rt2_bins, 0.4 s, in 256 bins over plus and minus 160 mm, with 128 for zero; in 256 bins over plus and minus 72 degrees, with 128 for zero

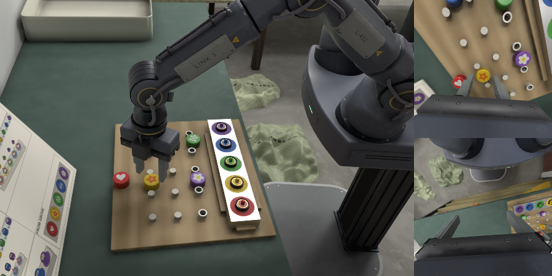R 312 -85 306, 0 0 -100, 0 100 0, 110. L 575 318 52, 0 1 -100, -92 39 0, 45. Base. Camera 491 890 679, -4 -74 -67, -100 -2 7

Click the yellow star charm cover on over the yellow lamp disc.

0 128 128 128 128 128 128 0 128 129 124 128 128 128 152 128 128 128
